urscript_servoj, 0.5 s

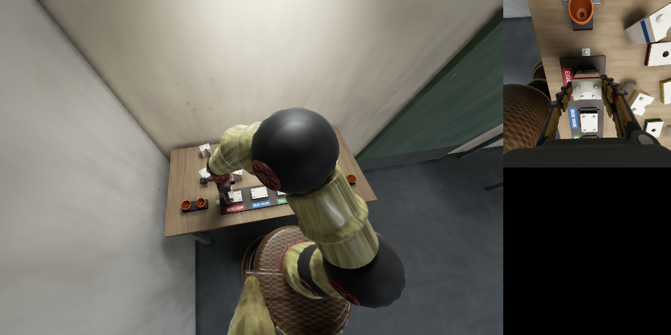R joints -47 5 36 108 0 30 125, 335 331 927, 0 0 -100, 98 21 0, 57. Torso joints 249. Camera 42 200 1722, 49 2 -87, 5 -100 0
servoj([-0.8239, 0.0887, 0.6368, 1.8846, 0.0057, 0.5263, 2.1736])
rq_move(144)
set_torso([0.249])

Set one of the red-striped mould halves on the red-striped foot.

servoj([-0.8247, 0.0898, 0.6386, 1.8843, 0.0048, 0.5226, 2.1745])
rq_move(160)
